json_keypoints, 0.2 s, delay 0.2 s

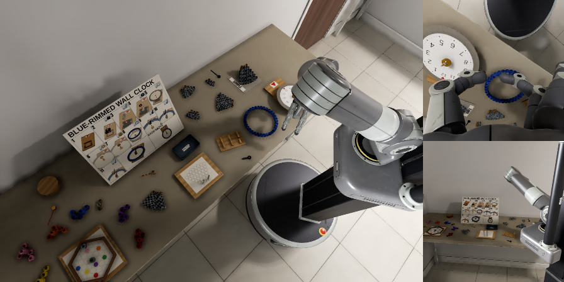R 276 -235 105, 1 -1 -100, 13 99 -1, 24, tips 0 -25 158, 30 124 157, 0 23 160, -30 124 157. Base. Camera 601 480 1049, 2 -43 -90, -97 -21 8
{"arm": {"points": [275.0, -234.5, 224.9, 273.0, -257.3, 105.0, 278.7, -213.2, 104.8], "thumb": [0.0, -25.1, 157.9], "index": [30.3, 124.3, 157.2], "middle": [0.0, 22.6, 160.2], "ring": [-30.3, 124.5, 156.7]}, "base": [0.0, 0.0, 0.000]}

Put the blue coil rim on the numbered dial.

{"arm": {"points": [336.1, -148.9, 218.2, 346.9, -168.6, 98.2, 326.8, -128.7, 98.2], "thumb": [0.0, -24.9, 158.0], "index": [30.3, 123.8, 157.1], "middle": [0.0, 22.9, 160.3], "ring": [-30.3, 124.2, 157.0]}}
